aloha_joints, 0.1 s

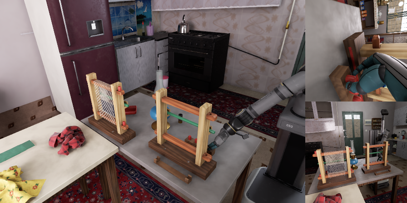R joints -2 55 -37 100 -29 -18 10, 526 -296 846, 0 -57 -82, 100 0 0, 10, tips 13 24 105, 13 57 105, 5 36 62. Torso joints 569. Base. Camera 1281 45 1532, -64 -61 -47, -68 73 -4
[-0.027, 0.955, -0.648, 1.748, -0.509, -0.319, 0.181, 0.13, 0.013, 0.024, 0.105, 0.013, 0.057, 0.105, 0.005, 0.036, 0.062, 0.569, 0.000, 0.000, 0.000]

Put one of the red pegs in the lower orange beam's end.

[-0.027, 0.955, -0.648, 1.748, -0.510, -0.318, 0.181, 0.05, 0.013, 0.029, 0.105, 0.013, 0.054, 0.105, 0.005, 0.036, 0.062, 0.569, 0.000, 0.000, 0.000]
